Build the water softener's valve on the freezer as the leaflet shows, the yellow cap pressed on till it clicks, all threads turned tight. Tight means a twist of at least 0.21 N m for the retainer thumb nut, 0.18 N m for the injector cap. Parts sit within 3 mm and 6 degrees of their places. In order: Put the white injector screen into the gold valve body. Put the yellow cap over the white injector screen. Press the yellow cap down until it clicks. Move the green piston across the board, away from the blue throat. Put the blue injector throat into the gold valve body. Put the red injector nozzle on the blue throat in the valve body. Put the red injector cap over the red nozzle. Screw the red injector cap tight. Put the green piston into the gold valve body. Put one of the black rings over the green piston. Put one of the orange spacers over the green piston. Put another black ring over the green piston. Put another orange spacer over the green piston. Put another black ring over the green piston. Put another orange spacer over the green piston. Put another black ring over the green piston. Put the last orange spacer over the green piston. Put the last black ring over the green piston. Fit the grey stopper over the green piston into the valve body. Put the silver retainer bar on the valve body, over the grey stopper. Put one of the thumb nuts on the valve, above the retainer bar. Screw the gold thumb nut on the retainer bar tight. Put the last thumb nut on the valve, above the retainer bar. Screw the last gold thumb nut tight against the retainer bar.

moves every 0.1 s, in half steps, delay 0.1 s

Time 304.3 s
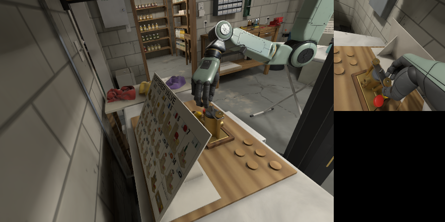C533 R528576379498600498437497423030t519531649i531580650m508581650r487548580e626549409

Rt500504500i500494500m500495500
Rt500504500i500493500m500495500
Rt500504500i500499499m500500499
Rt500501500i499496499m500498499
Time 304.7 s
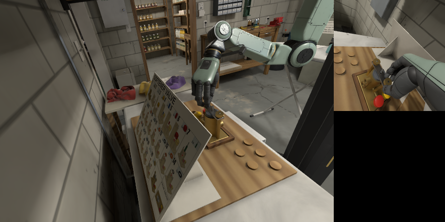C533 R528576379498600497437497423021t520536649i532575651m508576651r487548580e625549409

Rt501514496i498490497m500492497r500500498
Rt503527490i497483494m499485494r500500496
Rt504536485i496478492m499481492
Rr500500496
Rm499481492r500500497
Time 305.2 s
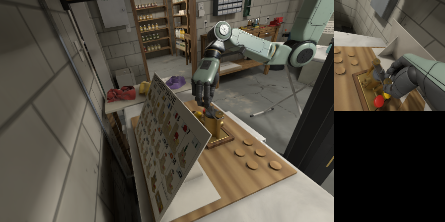C533 R528576379498600497437497423017t520538648i531574650m508575650r487548576e625549409

R499500503500510500500i497479492r500500497
R501500502500526500500r500501497
R501500502502538499500
R501500502502544499500r500501497
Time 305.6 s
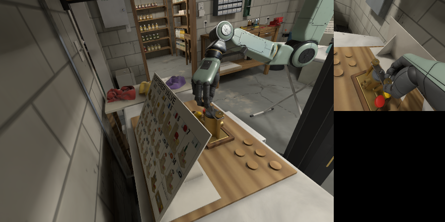C533 R528576379498600497430497429016t520539648i531573650m509575650r487549572e627549409

R501500502500544500500
R501500502501544502500m498481491r500501497
R501500502501544502500
R501500502500542500500
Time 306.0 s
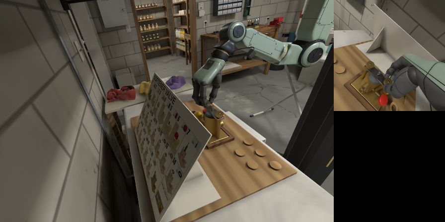C533 R528576378498600498411497455016t520538648i531573650m508575650r487550569e634550409

R501500502502542499500r500501499
R501500502502544499500
R501500504500544500500
R501500504500544500500
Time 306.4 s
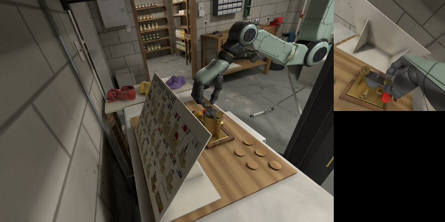C533 R528576378498600499401497487016t520539648i531573650m507575650r487551568e637550409

R501500502502544499500
R501500502502544499500
R501498504500534500500
hold
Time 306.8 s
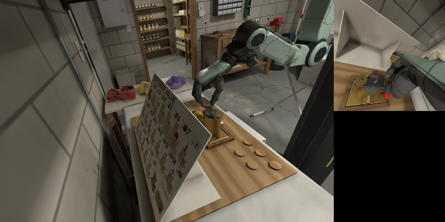C533 R528576378497600500402497520016t520538648i531573650m507575650r487551567e634550408

hold
hold
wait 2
Rt501518494i498490497m500490496
Rt501500500i500500501m500499500
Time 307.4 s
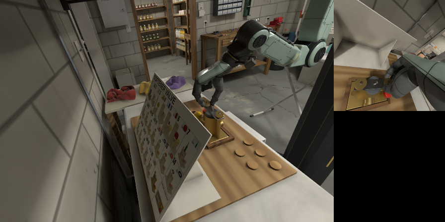C533 R528576378497600500403497526016t520538648i531573650m507575650r487551567e634550407

Rt500499500i500501500m500501500
hold
R503498501t499500499i500500499m500501499
Ri500500499
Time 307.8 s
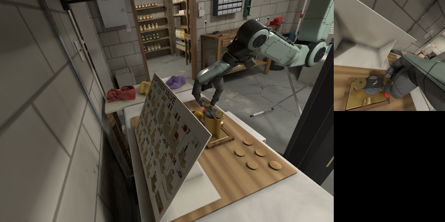C533 R528576378497600500403497526021t520536649i532576651m507577650r487551567e634550407

Rt499496500i499504500m500504500r500500501
Rt500492500i499508499m500508500r500498506
Rt500494500i499508499m500506500r500499506
Rt500497500i500504499m500502500r500499506
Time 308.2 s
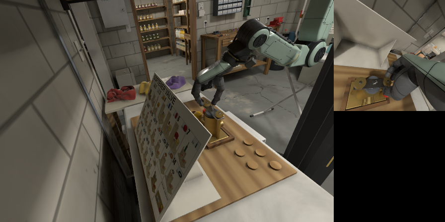C533 R528576379497600500403497526032t519531648i531581650m508583650r487550571e634550407

Ri500499500m501498500r500499506
Rr500499506
R500498500r500499504
hold
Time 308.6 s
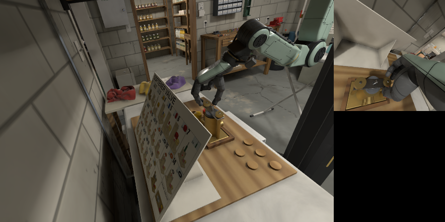C533 R528576378497600500403498526033t519529648i531582650m508582650r487549578e634550407

hold
hold
R498500501500474500500
R498500501500446500500
R499500504500438500500
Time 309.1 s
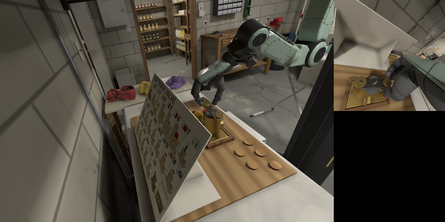C533 R528576378498600500402498518033t519529648i531582650m508582650r487548579e634550408

R499500504500440500500
R496500501498446501500
R489498498499470498500
R482498489501492496500
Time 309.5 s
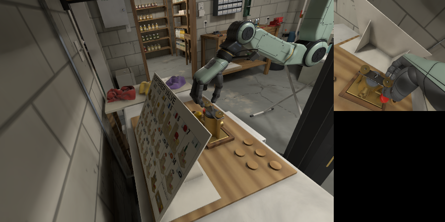C533 R528576379498600499404498473033t519529648i531582650m509582650r487548579e635550409

R481500469
R477500457t500502500
R460498469500500500500t502507500
R447500495t501510499
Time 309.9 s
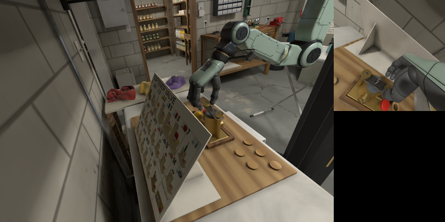C533 R524576373500600500405500469040t519523649i531582650m509582650r487548579e629549407

R454500526t498512499
R475500551t495510499
R513500550t497503499
R541498534t499498500
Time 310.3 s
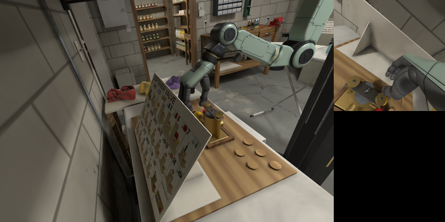C533 R515576377501600500405501469029t520533648i531582650m509582650r487548579e622548406

R551498501t500496500
R543502472t501494501
R517504450t504495501
R489504444t508495502
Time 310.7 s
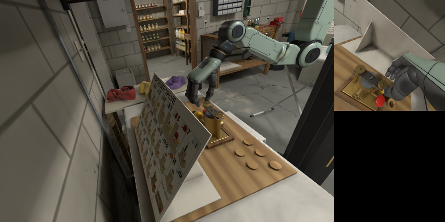C533 R524575380500600500405500469030t512533647i531582650m509582650r487548579e630549408

R460502463t510503501
R444500490t507509500
R451500523t502511499
R476500548t498509498
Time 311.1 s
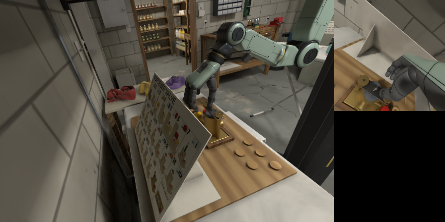C533 R519576372500600500405500469038t525524650i531582650m509582650r487548579e624549406

R512500553t494504499
R542500536t494500499
R551500499t496497500
R547500477t498494501
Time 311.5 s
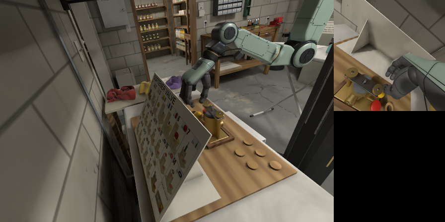C533 R519576382500600499405500469026t521537647i531582650m509582650r487548579e626549407

R538502481501500502500t503490502
R526506491499494504500t507490503
R512504498499472503500t506494502
R503500501498448501500t502499501
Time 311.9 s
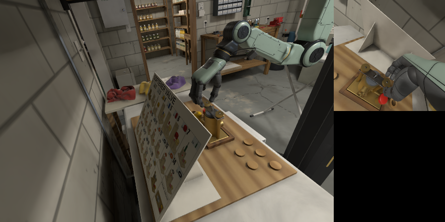C533 R527576379498600500406498467032t518530648i531582650m509582650r487548579e635550409

R497500503498436501500t500501500
R494500502500432500500t499503499
R496500501499450498500t499506499i500497500m500496500
R500500500499478498500i500496500m500495500
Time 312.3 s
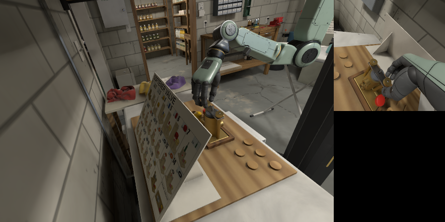C533 R528576379498600498430497429033t520529649i531582650m509582650r487548579e627549409

Rt500504500i500496500m500495500
R502500499t500503500i500496500m500495500
Rt500503500i500496500m500498500
Rt500503500i500495500m499500500
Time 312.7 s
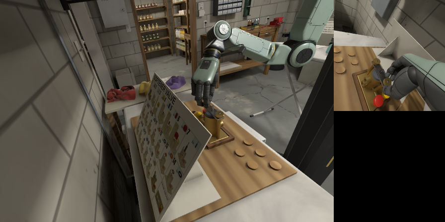C533 R528576379498600498437497422023t519535648i531578650m509577650r487548579e624549409

Rt500499500i500499500m500499499
Rt501513496i499494498m499492497r500500499
Rt502524492i498489496m499487495r500500496
Rt502521493
Rt502523492i498488496m500488495r500500496
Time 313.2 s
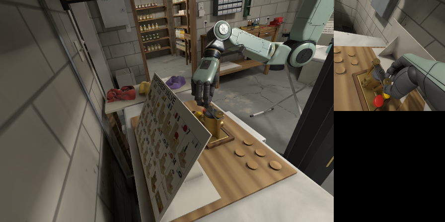C533 R528576379499600498437497422018t520537648i531575650m508575650r487549578e624549409

Rr500500497
R500500500500512500500r500500497
R500500500500528500500r500501497
R500500500500540500500
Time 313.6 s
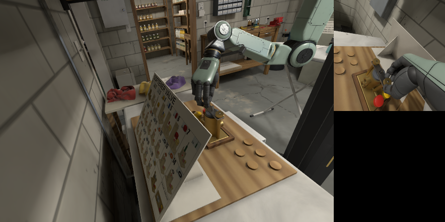C533 R528576379499600498434497425018t520538648i531575650m508575649r487549573e625549409

R500500500500542500500r500501497
R501500502501542502500t505524491m499486494r500501497
R499500503501542502500t507528490i498488496m499484494r500501497
R498500501500544500500t509531488i497486495m499483493r500501498
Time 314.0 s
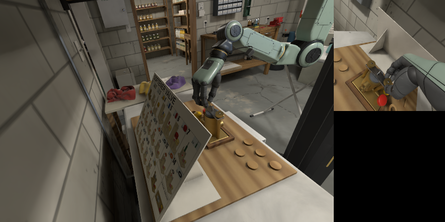C533 R528576379498600498414497448016t516539647i531573649m508576649r487550570e633549409

R498500501500544500500t510532487i497485494m499482492r500501499
R498500501500542500500
R499500503502542499500
R499498503502544499500
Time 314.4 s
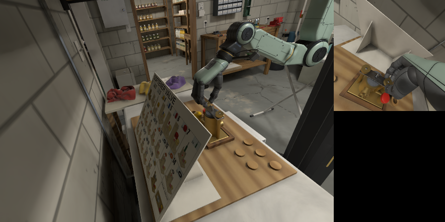C533 R528576378498600499402497479015t515540647i532572649m508575649r487551568e636550409

R499498503500544500500t512532487
R499500503500544500500
R499498503502544499500t515532487
R499498503502532499500
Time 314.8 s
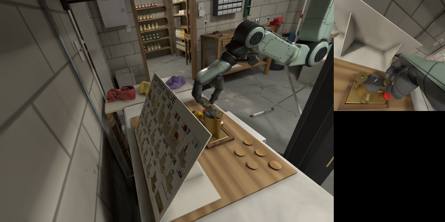C533 R528576378497600499401497511014t513540647i532572649m508575650r487551568e636550408

hold
R499498504500506500500t516532487
hold
Rt517532486m499481491
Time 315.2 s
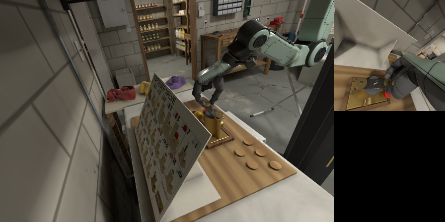C533 R528576378497600500403497525014t513540647i532571648m508575650r487551568e634550407

hold
Rt518533486i496486495
hold
Rt516531488m499482492
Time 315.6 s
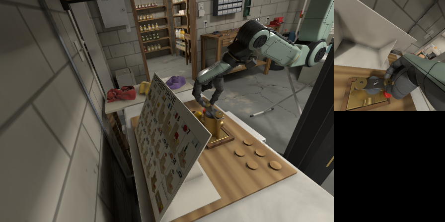C533 R528576378497600500403497525014t515540647i532571649m508575650r487551568e634550407

Rt507516495i498493497m499491496
Rt498500500i500500499m500499500
R499498504t499500500i500501500m500501500
Rt499500500
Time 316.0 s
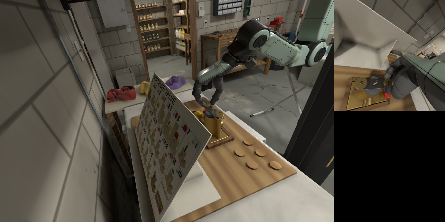C533 R528576378497600500403497526017t515538648i533572649m508576650r487551568e634550407

Rt500500499i500501500m500501499
Rt500500499i500501500m500502500
R501500502t501495499i499505499m500505500r500499501
Rt503493500i499508500m500505500r500498506
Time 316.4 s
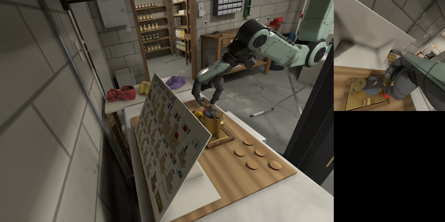C533 R528576379497600500404497526021t515536647i533575649m508578650r487551568e634550407

Rt504494501i499509500
Ri499504501r500499507
Ri499500501r500499506
R500490500r500499505
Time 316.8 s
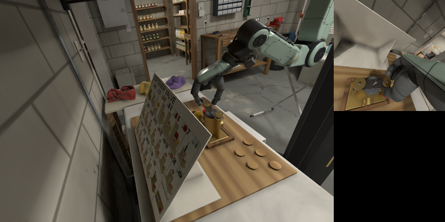C533 R528576379497600500404497526034t518529648i532584649m508582649r487549575e634550407

R500478500r500500503
R500470500r500500502
R500470500
R500480500
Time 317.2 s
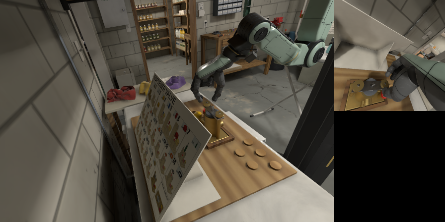C533 R528571379497600500404497526033t518529648i531582650m508582649r487548579e632549407

R500492500t501501500
hold
hold
R500478500
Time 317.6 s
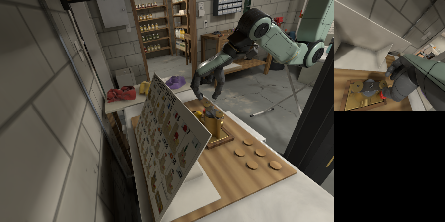C533 R528569379497600500404497526033t519530648i531582650m508582649r487548580e631549406

R500456500500498500500t500497500i500503500m500503500
R502460506500492500500t500494500i500506500m500507500
R504476511501484497500t500491500i500509500m500509500
R505486520501476497500t500489500i500511500m500511500
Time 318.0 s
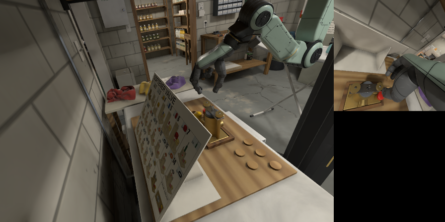C533 R528562379497600500402497522041t519526648i531586650m508587649r487548580e629549405

R507490525500470500500
R509490526500466500500
R508490525499466498500
R507492525499468498500
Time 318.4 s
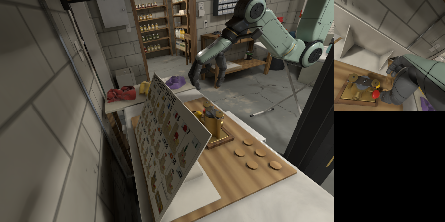C533 R530559385498600500400498498059t519517648i531595650m508596649r487548580e631549407

R507492525500468500500
R508492525500466500500
R509492526499466498500
R507492527499466498500
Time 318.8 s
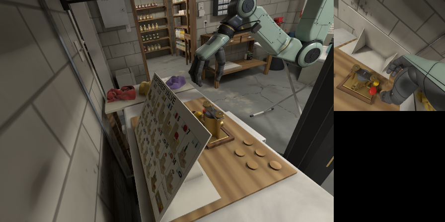C533 R532558390498600500404498472060t519517648i531596650m508596649r487548580e631549408

R507492525501466497500
R507492525501468497500
R507492525500468500500
R507492519500474500500
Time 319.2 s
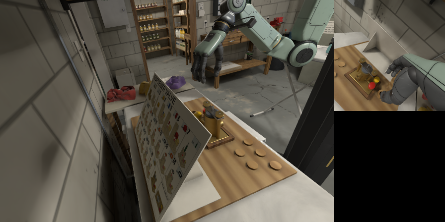C533 R533556396499600500415499448060t519517648i531596650m508596649r487548580e627549410

R505494513501482497500
R503498508
R501500502500498500500
R500500500
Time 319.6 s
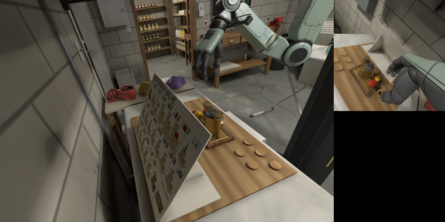C533 R534555399500600500421500438060t519517648i531596650m508596649r487548580e623549411

hold
hold
hold
hold
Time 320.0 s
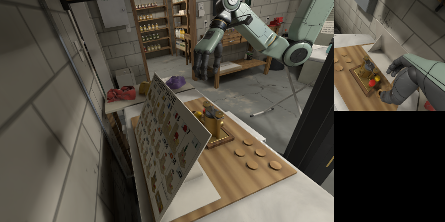C533 R534555399500600500421500438060t519517648i531596650m508596649r487548580e623549411

hold
hold
hold
hold
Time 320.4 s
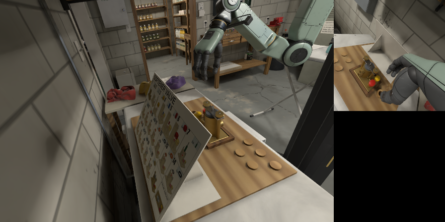C533 R534555399500600500421500438060t519517648i531596650m508596649r487548580e623549411

hold
hold
hold
hold
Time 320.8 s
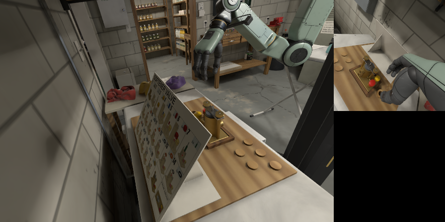C533 R534555399500600500421500438060t519517648i531596650m508596649r487548580e623549411

done
